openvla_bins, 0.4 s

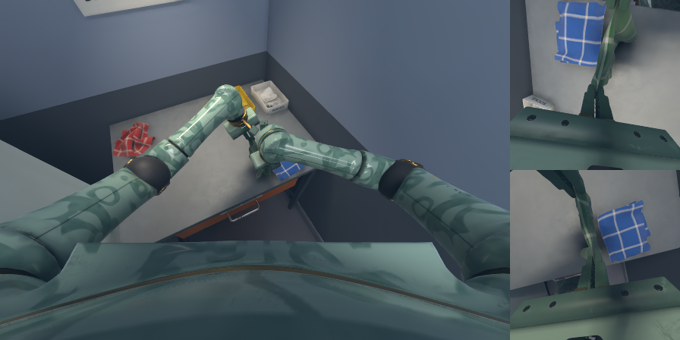R 41 -30 615, -3 16 99, 90 -43 9, 3. L -17 -126 673, 30 35 89, -85 53 7, 4. Base. Head 0 60. Camera 1465, 0 -50 -87

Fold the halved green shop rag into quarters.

91 150 131 136 139 120 0 91 150 131 134 137 123 9 128 128 128 128 128
